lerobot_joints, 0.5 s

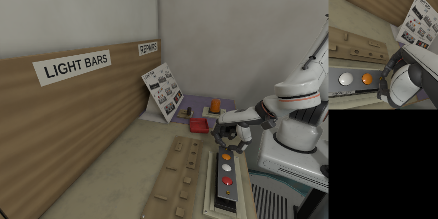R joints -72 -6 131 -63 72 90, 303 334 67, 0 0 -100, 97 -25 0, 0, tips 22 52 155, 26 81 157, 9 63 92, -14 60 82, -32 59 74. Torso joints 380. Base. Camera 239 851 471, 50 -74 -45, -83 -56 0
{"j1.pos": -72.5, "j2.pos": -6.4, "j3.pos": 130.5, "j4.pos": -63.1, "j5.pos": 72.3, "j6.pos": 89.8, "grip.pos": 0, "thumb_x.pos": 21.6, "thumb_y.pos": 51.5, "thumb_z.pos": 154.6, "index_x.pos": 25.9, "index_y.pos": 80.7, "index_z.pos": 156.7, "middle_x.pos": 9.3, "middle_y.pos": 63.4, "middle_z.pos": 91.8, "ring_x.pos": -14.0, "ring_y.pos": 59.6, "ring_z.pos": 82.1, "little_x.pos": -31.8, "little_y.pos": 58.8, "little_z.pos": 74.4, "t1.pos": 380.0, "forward.pos": 0.0, "left.pos": 0.0, "turn_left.pos": 0.0}

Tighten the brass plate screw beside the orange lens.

{"j1.pos": -72.5, "j2.pos": -6.4, "j3.pos": 130.5, "j4.pos": -63.1, "j5.pos": 72.3, "j6.pos": 89.8, "grip.pos": 8, "thumb_x.pos": 23.6, "thumb_y.pos": 43.4, "thumb_z.pos": 154.6, "index_x.pos": 25.0, "index_y.pos": 89.8, "index_z.pos": 156.7, "middle_x.pos": 8.8, "middle_y.pos": 62.1, "middle_z.pos": 104.2, "ring_x.pos": -13.9, "ring_y.pos": 58.6, "ring_z.pos": 89.6, "little_x.pos": -30.6, "little_y.pos": 56.4, "little_z.pos": 81.7, "t1.pos": 380.0, "forward.pos": 0.0, "left.pos": 0.0, "turn_left.pos": 0.0}
